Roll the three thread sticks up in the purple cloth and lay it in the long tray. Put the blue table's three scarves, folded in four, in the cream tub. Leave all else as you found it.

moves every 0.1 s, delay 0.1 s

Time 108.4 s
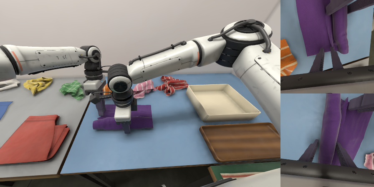C542 R482605315499600509495491600062e555519317 L449599329501597475507475403022e414518280 E485542

L487483501509500500500e480477484
L487486498509500501500
L488489496509500501500
L489489495509500500500
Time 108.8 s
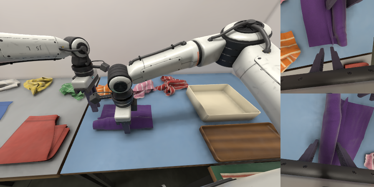C542 R482605315499600509495491600062e555519317 L444593328500599488507488401022e407510275 E485542

L488489495509500500500
L488489495509500501500
L489491496508500501500
L491492497506500500500
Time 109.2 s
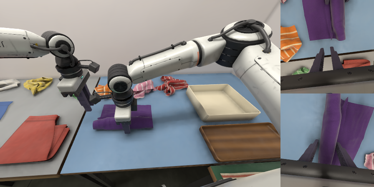C542 R482605315499600509495491600062e555519317 L438588326499600504507504400022e396503264 E485542

L494494497504500500500
L496496498503500500500
L498497499502500500500
hold
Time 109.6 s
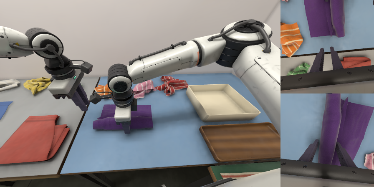C542 R482605315499600509495491600062e555519317 L436586325499600509507509401022e393501260 E485542

L500500500
hold
R500500500500500500497
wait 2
R500500500500500500497
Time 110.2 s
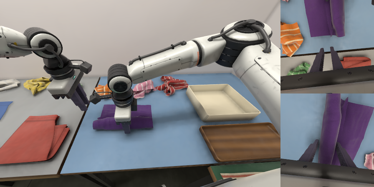C542 R482605315499600509495491599059e555519317 L436586325499600509507509401022e393501260 E485542

hold
R500500500500500500497
hold
R500500500500500500497
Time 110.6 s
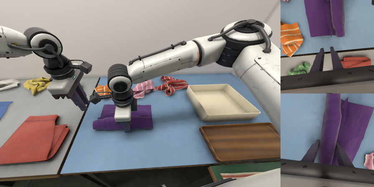C542 R482605315499600509495491599053e555519317 L436586325499600509507509401022e393501260 E485542

hold
R500500500500500500497
hold
R500500500500500500497
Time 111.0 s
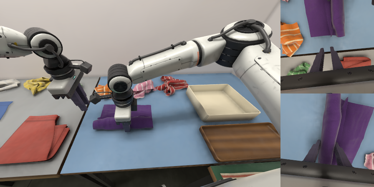C542 R482605315499600509495491599047e555519317 L436586325499600509507509401022e393501260 E485542

hold
R500500500500500500497
hold
R500500500500500500497
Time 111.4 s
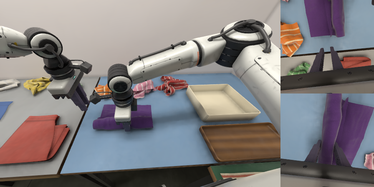C542 R482605315499600509495491599042e555519317 L436586325499600509507509401022e393501260 E485542

hold
R500500500500500500497
hold
hold
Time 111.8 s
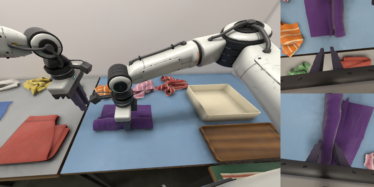C542 R482605315499600509495491599039e555519317 L436586325499600509507509401022e393501260 E485542

hold
hold
hold
hold
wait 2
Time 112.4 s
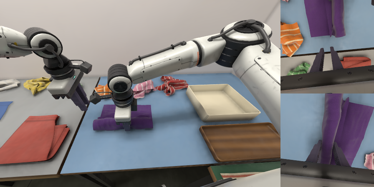C542 R482605315499600509495491600039e555519317 L436586325499600509507509401022e393501260 E485542

hold
hold
hold
hold
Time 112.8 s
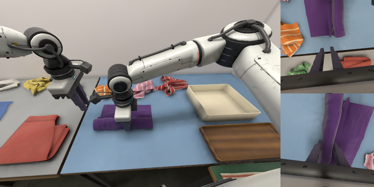C542 R482605315499600509495491600039e555519317 L436586325499600509507509401022e393501260 E485542

hold
hold
hold
hold
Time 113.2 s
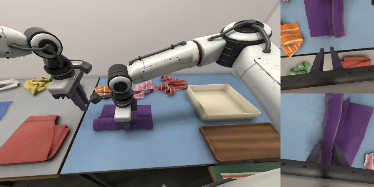C542 R482605315499600509495491600039e555519317 L436586325499600509507509401022e393501260 E485542

hold
hold
hold
hold
R500498500499500500496 L500500498501500500540
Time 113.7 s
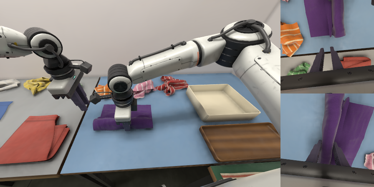C542 R482605315499600509495491600039e555519317 L436586325499600509507509401022e393501260 E485542

R500497500498500500500 L501499496503500500540
R500496500496500500500 L501498494505500501540
R500494499495500500500 L501498492505501501540
R500493499494500499500 L502498490506501500540
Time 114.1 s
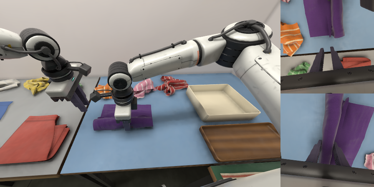C542 R482603315500600504495496600039e556519317 L436585323499599515506515401043e391499256 E485542

R500492499494500499506 L503497488508501500522e493491484
R499493499493499500500 L503497489508501501500
R500494499493499500500 L503498491506500501500
R500496499492500500506 L502500493505500500500
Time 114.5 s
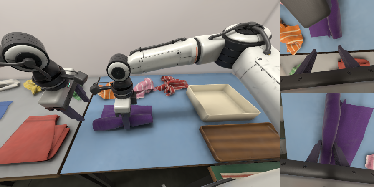C542 R482600314501600496495504600038e556520318 L437584319498597525505525403076e389496251 E485542

R500497499492501500506 L502500495505500500500
R500498499492500500500 L502500496505500500500
R500499500492500499500 L503501496505500500500
R500499499492500499506 L503501496504500500500
